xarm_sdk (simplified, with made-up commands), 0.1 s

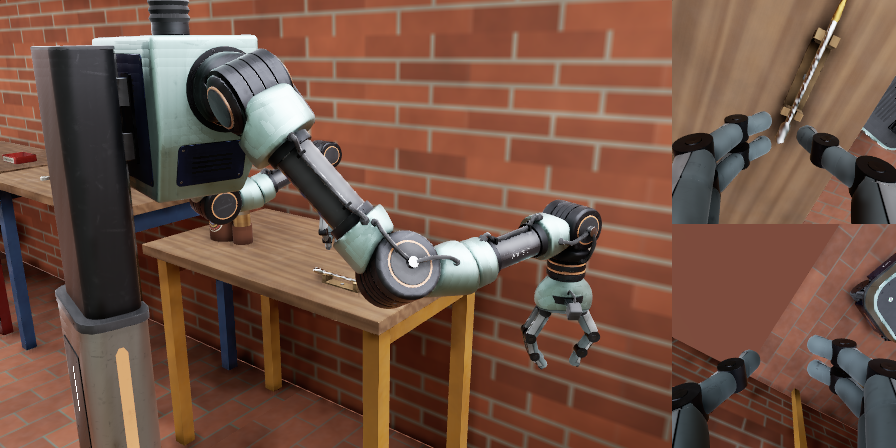R 505 -474 105, 0 0 -100, -77 63 0, 39, tips 0 -29 146, 12 27 146, -12 27 146. L 544 260 112, 4 -5 -100, -81 -58 0, 21, tips 0 19 145, 12 -18 147, -12 -18 147. Base. Camera -331 -1027 623, 55 79 -28, 82 -57 -1
right.set_servo_cartesian([504.9, -474.0, 105.0, -179.9, 0.0, -129.3])
right.set_gripper_position(265)
right.move_thumb(0.0, -29.0, 145.5)
right.move_index(11.5, 27.4, 146.1)
right.move_middle(-11.5, 27.4, 146.1)
left.set_servo_cartesian([543.6, 260.0, 112.5, -179.9, -3.4, -54.4])
left.set_gripper_position(140)
left.move_thumb(0.0, 19.5, 145.4)
left.move_index(11.5, -18.5, 146.8)
left.move_middle(-11.5, -18.3, 146.8)
base.move(0.0, 0.0, 0.0)

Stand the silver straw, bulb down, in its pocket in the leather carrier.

right.set_servo_cartesian([504.8, -474.0, 105.1, -179.9, 0.0, -129.3])
right.set_gripper_position(267)
right.move_thumb(0.0, -29.8, 145.4)
right.move_index(11.5, 27.8, 146.2)
right.move_middle(-11.5, 27.8, 146.2)
left.set_servo_cartesian([546.9, 226.9, 110.0, -180.0, -1.8, -63.9])
left.set_gripper_position(139)
left.move_thumb(0.0, 19.8, 145.5)
left.move_index(11.5, -17.7, 146.1)
left.move_middle(-11.5, -17.9, 146.1)
base.move(-0.1, 0.1, 0.0)
